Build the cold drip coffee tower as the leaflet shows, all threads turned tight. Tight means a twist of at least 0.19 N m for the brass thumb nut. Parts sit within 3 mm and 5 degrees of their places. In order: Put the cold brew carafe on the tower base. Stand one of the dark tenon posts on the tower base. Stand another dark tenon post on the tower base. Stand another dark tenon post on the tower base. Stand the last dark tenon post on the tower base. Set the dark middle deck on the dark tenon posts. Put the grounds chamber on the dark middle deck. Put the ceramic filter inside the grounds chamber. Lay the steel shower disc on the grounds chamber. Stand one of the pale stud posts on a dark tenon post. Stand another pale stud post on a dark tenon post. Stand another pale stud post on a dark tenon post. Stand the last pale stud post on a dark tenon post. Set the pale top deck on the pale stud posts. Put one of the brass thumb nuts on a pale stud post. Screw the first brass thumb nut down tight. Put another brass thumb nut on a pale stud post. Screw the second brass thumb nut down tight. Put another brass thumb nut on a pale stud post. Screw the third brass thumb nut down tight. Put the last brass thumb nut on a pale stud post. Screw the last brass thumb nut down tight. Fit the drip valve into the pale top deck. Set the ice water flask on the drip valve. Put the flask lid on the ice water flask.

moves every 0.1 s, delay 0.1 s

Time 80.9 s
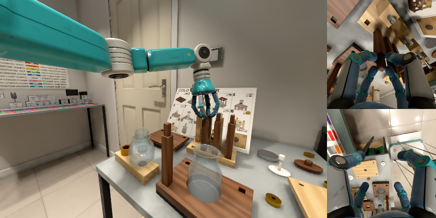C510 R599482226500600500400500500078t500454623i545500623m500546623r454500623e624449161 L539522348512598483559507580025t500519623i519500623m500481623r481500623e464478334 E535510

Lt500494500
Lt500494500i496500500m500505500r505500500
Lt500495500i496500500m500505500r505500500
Lt500494500i496500500m500505500r505500500
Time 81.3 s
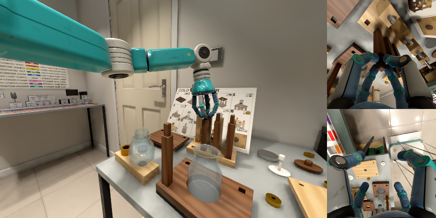C510 R599482226500600500400500500078t500454623i545500623m500546623r454500623e624449161 L539522348512598483559507580012t500512624i515500623m500486623r486500623e464478334 E535510

Lt500494500i495500500m500505500r505500500
Lt500500499i499500500m500500499r506500500
Lt500492496i491500496m500511495r509500496
Lt500480486i474500482m500529480r526500481
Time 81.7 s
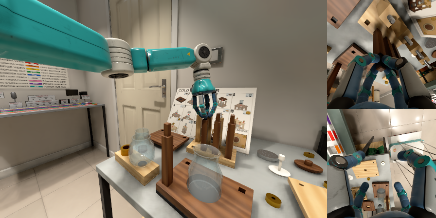C510 R599482226500600500400500500078t500454623i545500623m500546623r454500623e624449161 L539522348512598483559507580009t500510624i513500624m500487624r490500624e464478334 E535510

Lt500470476i462500465m500540463r537500463
Lt500468471i460500458m500542456r539500456
L500496499i461500460m500541457r538500458
L499488500t500469473i461500461
L497479498
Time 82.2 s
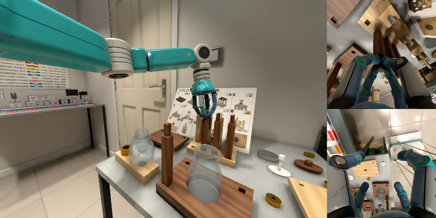C510 R599482226500600500400500500078t500454623i545500623m500546623r454500623e624449161 L539522348512598483559507580005t500508623i511500622m500489623r492500623e465478334 E535510

L489474490
L481471482
L480461482
L485450485
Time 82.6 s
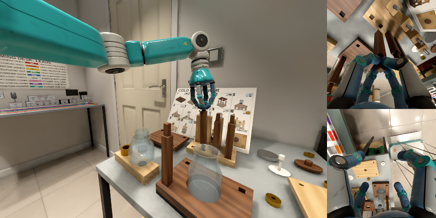C510 R599482226500600500400500500078t500454623i545500623m500546623r454500623e624449161 L535512344512598483559507580005t500508623i511500622m500489623r492500622e459473336 E535510

L492441490
L497441493500502500500
L499452485500510500500e508469492
L498467474501521500500e503470492
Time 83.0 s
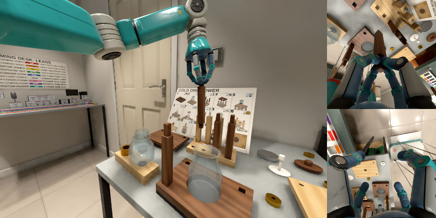C510 R599482226500600500400500500078t500454623i545500623m500546623r454500623e624449161 L531489339513598483560506580005t500508623i511500622m500489623r492500622e458462335 E535510

L497483466501530500500e502477493
R499499499 L497494461501535500500e503483494
L498499458501537500500e505490495
L498500455502538499500e506491495
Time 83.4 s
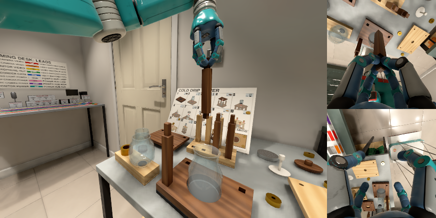C510 R599482226500600500400500500078t500454623i545500623m500546623r454500623e624449161 L530481326505598481586505550005t500508623i511500622m500489623r492500622e459451332 E535510

L497501454501538499500e509491494
L497500455501538500500e513493493
L497501455502538500500e514490491
L498501456501538500500e515489490
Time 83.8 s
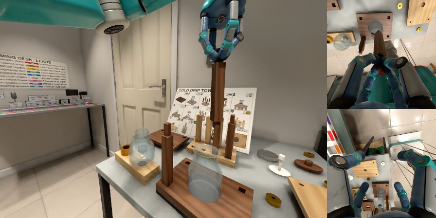C510 R599482226500600500400500500078t500454623i545500623m500546623r454500623e624449161 L529481307495598483600504495005t500508623i511500622m500489623r492500622e463448329 E535510

L497503459501538500500
L497508464501536499500e516497492
L498523470501526499500e512499494
L499537476500515500500e511509499
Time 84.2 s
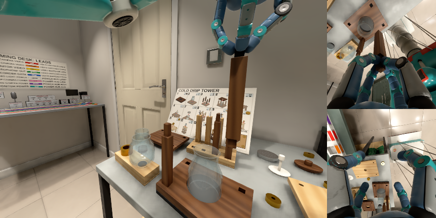C510 R599482226500600500400500500078t500454623i545500623m500546623r454500623e624449161 L528484290488599490582504443005t500508623i511500622m500489623r492500622e470445325 E535510

L499545486500506500500e508518504
L499546495t500470474m501541456r538500458e504522507
L499538499e503523507
L500529499e503519505
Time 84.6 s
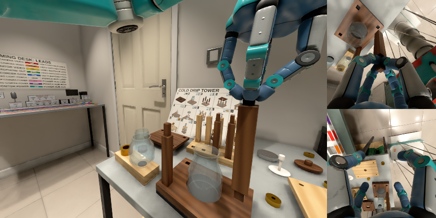C510 R599482226500600500400500500078t500454623i545500623m500546623r454500623e624449161 L527502283487599493573505432005t500508623i511500622m500489623r492500622e474450326 E535510

L500520499e503511502
L500512500
L499505500
hold
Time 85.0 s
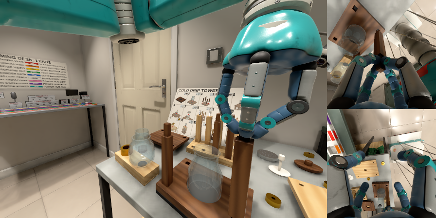C510 R599482226500600500400500500078t500454623i545500623m500546623r454500623e624449161 L527512283487599493574505432005t500508623i511500622m500489623r492500622e475456327 E535510

hold
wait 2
L500501499
L500504498500500501500
L500506498
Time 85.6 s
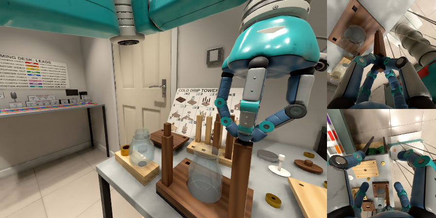C510 R599482226500600500400500500078t500454623i545500623m500546623r454500623e624449161 L527513283487599493574505432005t500508623i511500622m500489623r492500622e475457327 E535510

L500505499
L499505499501500500500
L499505499
L500507499
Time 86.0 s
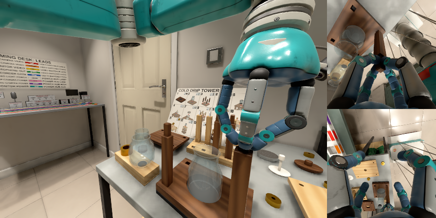C510 R599482226500600500400500500078t500454623i545500623m500546623r454500623e624449161 L527516283486599493574506432005t500508623i511500622m500489623r492500622e476458327 E535510

L500508500
L499507500
L499505499
L500502499
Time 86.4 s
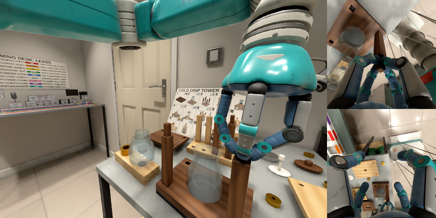C510 R599482226500600500400500500078t500454623i545500623m500546623r454500623e624449161 L527520283486599493573506432005t500508623i511500622m500489623r492500622e476460327 E535510

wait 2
Li461499461m501541456r538499457
Lt501470475i461499461m501541456r538499457
Lt501470475i461499461m501541456r538499457
Lt501476482i468499473m501535470r532499470
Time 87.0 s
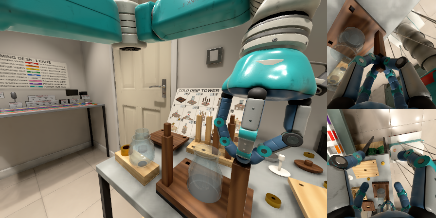C510 R599482226500600500400500500078t500454623i545500623m500546623r454500623e624449161 L527521283486599493573506432005t500508623i511500622m500490623r492500622e476460327 E535510

Lt500491495i487500493m501514492r513500492
Lt500501500i501500500m500499500r499500500
Lt500502500i502500500m500498500r498500500
Lt500503500i503500500m500497500r498500500
Lt500503499i503500499m500497499r497500499
L499500499t500509500i508500500m500493500r491500500
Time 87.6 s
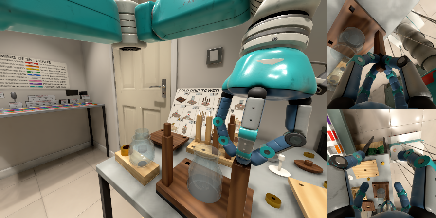C510 R599482226500600500400500500078t500454623i545500623m500546623r454500623e624449161 L527520283486599493574506432011t500511623i514500623m500487623r489500623e476460327 E535510

Lm500494500
Lt500505500i504500501m500496500
Li500500501r497500500
L500497500r499500500
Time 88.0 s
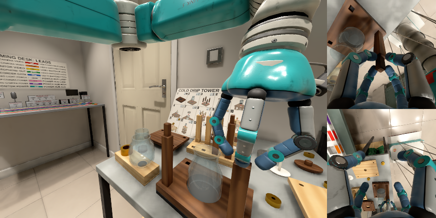C510 R599482226500600500400500500078t500454623i545500623m500546623r454500623e624449161 L527521283486599493574506432024t500519623i520500623m500481623r482500623e476461327 E535510

L501489500
L503480502
L505473509
L507471519
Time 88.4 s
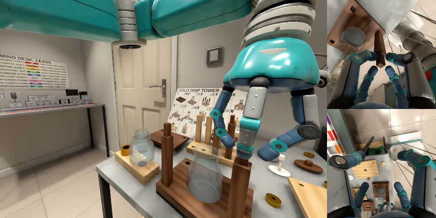C510 R599482226500600500400500500078t500454623i545500623m500546623r454500623e624449161 L528517283486599493574506433024t500519623i519500623m500481623r481500623e476458327 E535510

L510476534499498496500
L513482548499497491500
L513488556499496489500
L513492558500496490500
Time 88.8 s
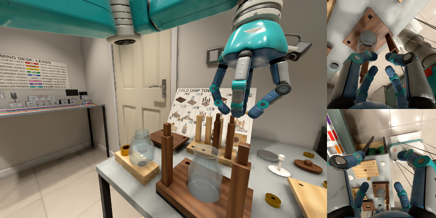C510 R599482226500600500400500500078t500454623i545500623m500546623r454500623e624449161 L533507297492599492575501434024t500519623i519500623m500481623r481500623e470456329 E535510

L514494558500496490500
L514495557500496489500
L513497555499496488500
L512499550499496489500
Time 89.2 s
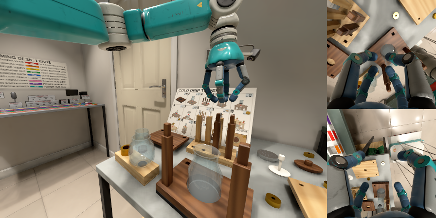C510 R599482226500600500400500500078t500454623i545500623m500546623r454500623e624449161 L539504323508599491578488439024t500519623i519500623m500481623r481500623e463459332 E535510

L511503541500498493500
L509508530
L507512515501500499500
L504513503
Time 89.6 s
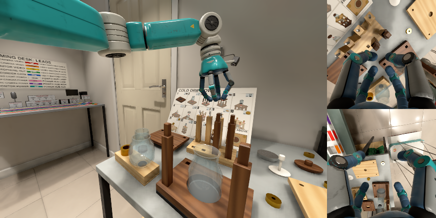C510 R599482226500600500400500500078t500454623i545500623m500546623r454500623e624449161 L544506341519598490578479442024t500519623i519500623m500481623r481500623e464463333 E535510

L501508499
hold
hold
hold
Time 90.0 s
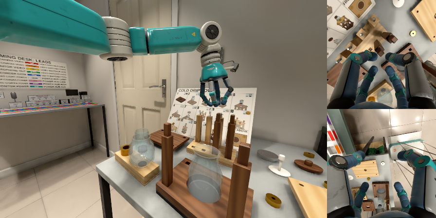C510 R599482226500600500400500500078t500454623i545500623m500546623r454500623e624449161 L545510342519598491578479442024t500519623i519500623m500481623r481500623e464465333 E535510

hold
hold
L499497498
hold
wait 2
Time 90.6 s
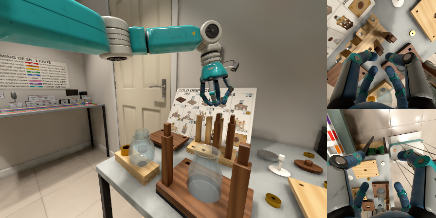C510 R599482226500600500400500500078t500454623i545500623m500546623r454500623e624449161 L545510342519598491578479442024t500519623i519500623m500481623r481500623e464465333 E535510

L501507500
L503515500e503503499
L504520499e504507500
Re499498498 L504520498
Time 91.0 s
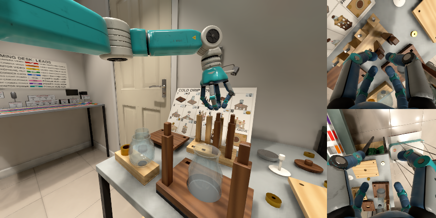C510 R599482226500600500400500500078t500454623i545500623m500546623r454500623e624449161 L546514342519598491579479442024t500519623i519500623m500481623r481500623e465465333 E535510

L503518498
L502512499
L501507499
hold
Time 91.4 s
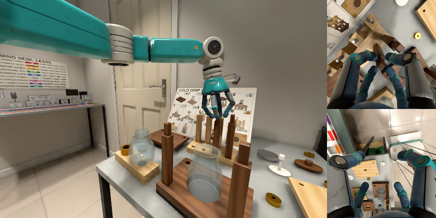C510 R599482226500600500400500500078t500454623i545500623m500546623r454500623e623449161 L547521342519598491578479442024t500519623i519500623m500481623r481500623e466469333 E535510

hold
hold
Lt500496500i495500500m500504500r504500500
hold
Lt500496500i495500500m500504500r505500500
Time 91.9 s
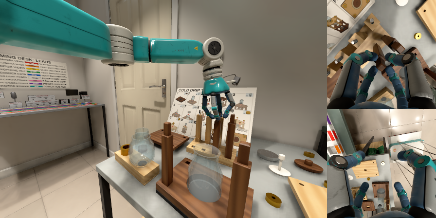C510 R599482226500600500400500500078t500454623i545500623m500546623r454500623e623449161 L547522341519598491578479442021t500517623i517500623m500482623r482500623e466470333 E535510

Lt500496500i494500499m500505500r505500500
Lt500496500i494500500m500505500r505500500
Lt500496500i495500500m500505500r505500500
Lt500496500i495500500m500505500r505500500
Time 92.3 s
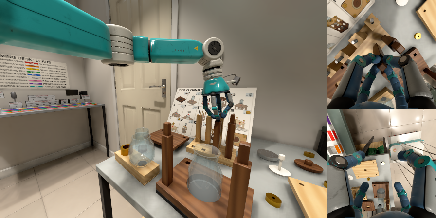C510 R599482226500600500400500500078t500454623i545500623m500546623r454500623e623449161 L547522341519598491579479442012t500512623i511500623m500487623r487500623e466470333 E535510

Lt500499500i497500499m500502499r502500499
Lt500488493i480500487m500519488r520500488
Lt500476482i466500470m500534471r534500471
Lt500470473i460500456m500540458r540500457
Lt500471474i461500457m500538460r539500458
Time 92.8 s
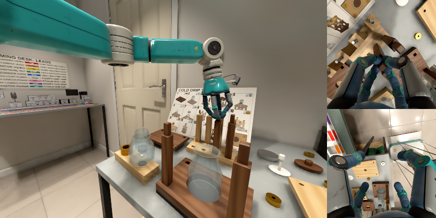C510 R599482226500600500400500500078t500454623i545500623m500546623r454500623e623449161 L547522342519598491579479442006t500510622i509500623m500490622r490500623e466470333 E535510

L499493499t500472476i461500459m500538462r539500460
L499485499
L494477495
L487474488
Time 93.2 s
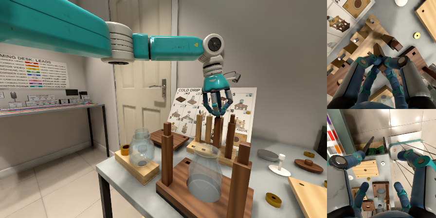C510 R599482226500600500400500500078t500454623i545500623m500546623r454500623e623449161 L547518341519598491579479442005t500509622i509500622m500490622r490500622e466468333 E535510

L483476476
L484480463500502501500
L491485453500504502500
L501488447501505502500
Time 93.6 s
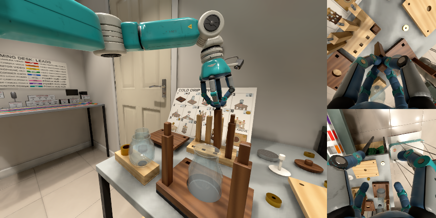C510 R599482226500600500400500500078t500454623i545500623m500546623r454500623e623449161 L541509329518598491578480440005t500509622i509500622m500490622r490500622e460463334 E535510

L507491446501505502500
L508494450501506503500
L507500459501505503500
L505507471
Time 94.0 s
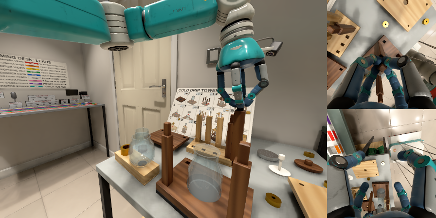C510 R599482226500600500400500500078t500454623i545500623m500546623r454500623e623449161 L543506308514599492573484434005t500509622i508500622m500490622r490500622e466459332 E535510

L502512483
L500513492
L500509498
hold
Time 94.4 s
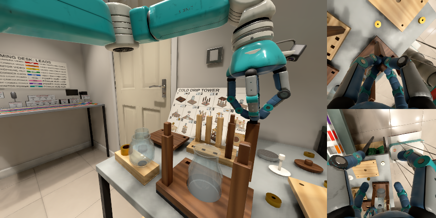C510 R599482226500600500400500500078t500454623i545500623m500546623r454500623e623449161 L545512301513599492573485433005t500509622i508500622m500490622r490500622e470460330 E535510

hold
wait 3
L499501500
L498504501
L498505501
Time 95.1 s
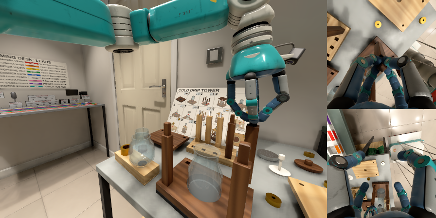C510 R599482226500600500400500500078t500454623i545500623m500546623r454500623e623449161 L544513302513599492573485433005t500509622i508500622m500490622r490500622e470461330 E535510

L499503501
L499501500
hold
hold
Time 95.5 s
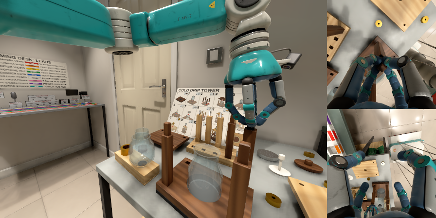C510 R599482226500600500400500500078t500454623i545500623m500546623r454500623e623449161 L544515302513599492573485433005t500509622i508500622m500490622r490500622e470462331 E535510

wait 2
L500500500500499500500
L500503500
L500505499
L500505499
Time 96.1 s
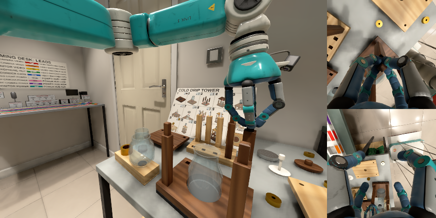C510 R599482226500600500400500500078t500454623i545500623m500546623r454500623e623449161 L544516302513599492573485434005t500509622i508500622m500490622r490500622e470462331 E535510

L500506499
L499507499
L499506499
L499504499
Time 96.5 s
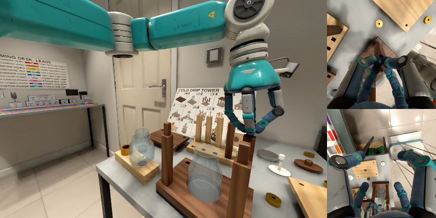C510 R599482226500600500400500500078t500454623i545500623m500546623r454500623e623449161 L544519302513599492573485434005t500509622i508500622m500490622r490500622e470464331 E535510

L500502499
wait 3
Lt500484490i476500483m500523485r524500483
Lt500500501i499500500m500501500r501500500
Lt500502500i501500500m500499500r499500500
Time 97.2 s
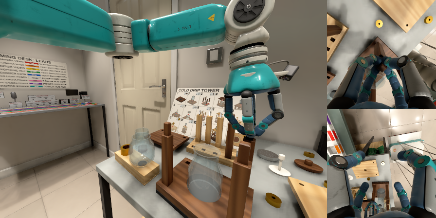C510 R599482226500600500400500500078t500454623i545500623m500546623r454500623e623449161 L544520302513599492573485434005t500509622i509500622m500490622r490500622e470465331 E535510

Lt500502500i502500500m500498500r498500500
Lt500503499i503500499m500497499r497500499
Lt500506500i508500500m500494500r494500500
Lt500507500i509500500m500493500r493500500
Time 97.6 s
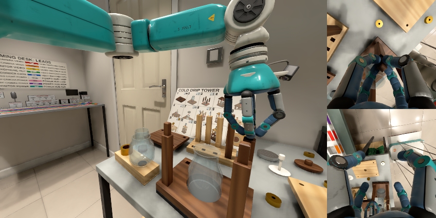C510 R599482226500600500400500500078t500454623i545500623m500546623r454500623e623449161 L544520302513599492573485434011t500512622i512500623m500487622r487500623e470465331 E535510

Lt500505501i506500501m500495501r495500501
hold
hold
L499494500
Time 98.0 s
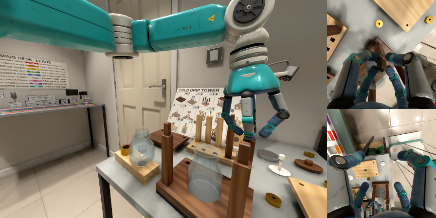C510 R599482226500600500400500500078t500454623i545500623m500546623r454500623e623449161 L544520302513599492573485434024t500519623i519500623m500481623r481500623e470465331 E535510

L498485501
L500476506501500500500
L504472514502499501500
L510468522506497503500
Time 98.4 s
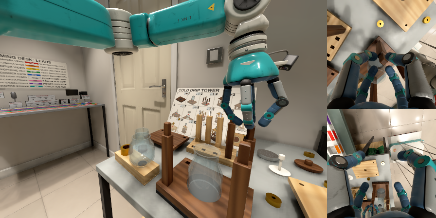C510 R599482226500600500400500500078t500454623i545500623m500546623r454500623e623449161 L544514304513599492573485434024t500519623i519500623m500481623r481500623e469462331 E535510

L515465530511496506500
L519464534514495507500
L521466538516494508500
L518481538514494507500
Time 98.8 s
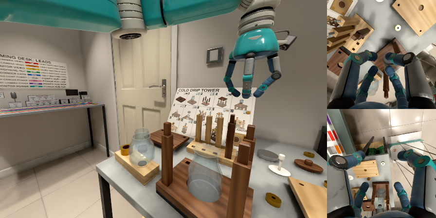C510 R599482226500600500400500500078t500454623i545500623m500546623r454500623e623449161 L551499318505600509578502437024t500519623i519500623m500481623r481500623e476453325 E535510

L514502533509496504500
L508520524
L503528513502500500500
L500525504
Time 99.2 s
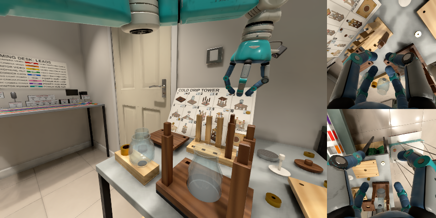C510 R599482226500600500400500500078t500454623i545500623m500546623r454500623e623449161 L556502331498598519581513442024t500519623i519500623m500481623r481500623e485453319 E535510

L499518501
L499510501
hold
L500500499
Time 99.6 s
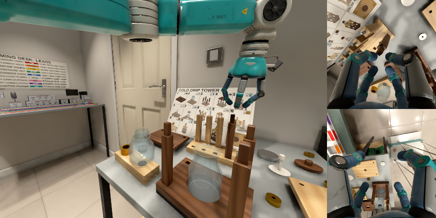C510 R599482226500600500400500500078t500454623i545500623m500546623r454500623e623449161 L556509332498598520580513442024t500519623i519500623m500481623r481500623e485457321 E535510

hold
hold
hold
L499506502
L499514505500499500500
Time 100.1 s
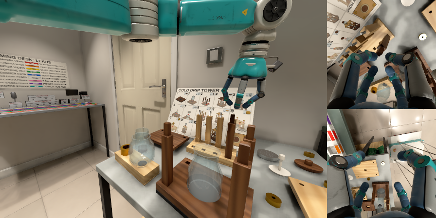C510 R599482226500600500400500500078t500454623i545500623m500546623r454500623e623449161 L556510332498598520580513442024t500519623i519500623m500481623r481500623e485457321 E535510

L499520506
L499522505
L499518504
L499512503
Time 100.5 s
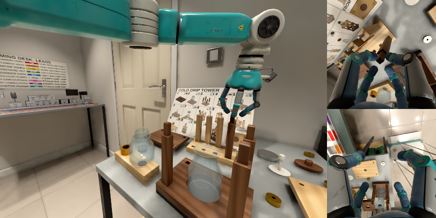C510 R599482226500600500400500500078t500454623i545500623m500546623r454500623e623449161 L556518334498598520581513443024t500519623i519500623m500481623r481500623e485462322 E535510

L499506501
hold
hold
hold
Lt500495500i494500500m500504500r505500500
